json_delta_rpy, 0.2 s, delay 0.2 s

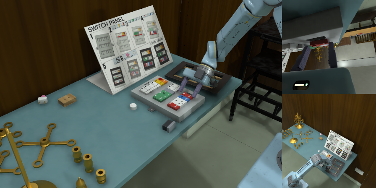R 500 -26 873, -1 69 -72, -100 0 1, 53. Camera 52 750 1475, 57 -60 -57, -73 -69 0

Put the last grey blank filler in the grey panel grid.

{"arm": {"position": {"x": -7.8, "y": 36.6, "z": 13.1}, "rotation": {"roll": -10.2, "pitch": 0.3, "yaw": 1.7}, "grip": 0.52}}
